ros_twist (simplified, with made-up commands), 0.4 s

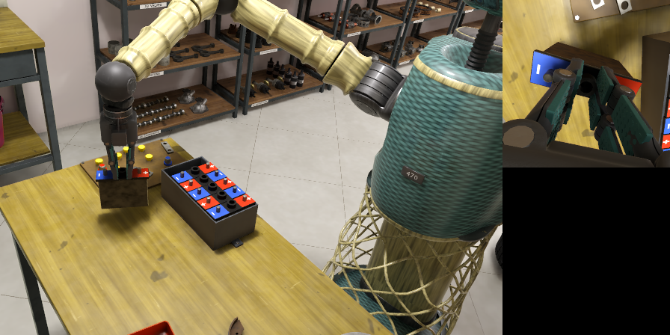R 737 -508 146, -1 1 -100, -84 54 1, 19. Base. Camera 1235 328 835, -63 -53 -57, -70 71 11

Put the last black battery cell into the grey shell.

twist: {linear: {x: -0.009, y: 0.009, z: 0.068}, angular: {x: -0.02, y: 0.00, z: -0.71}}
gripper: {position: 0.000}
cmd_vel: {linear: {x: 0.000, y: 0.000}, angular: {z: 0.000}}
